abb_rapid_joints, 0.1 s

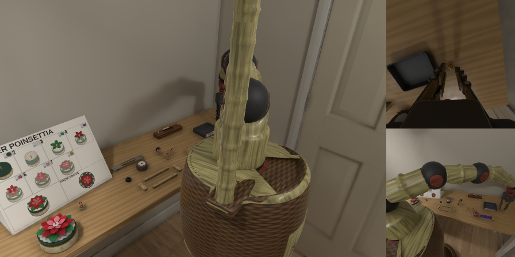R joints 58 81 10 31 0 59 -32, 470 -695 848, 0 1 -100, -44 -90 0, 26. Torso joints 386. Camera -257 674 1612, 50 -73 -47, -81 -58 4
MoveAbsJ [57.7,80.7,9.6,31.1,0.1,58.7,-31.6], vmax, fine, tool0;
g_MoveTo 26.5;
Set_torso [385.9];

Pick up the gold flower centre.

MoveAbsJ [57.7,81.5,12.7,26.4,0.1,59.6,-33.0], vmax, fine, tool0;
Set_torso [383.0];
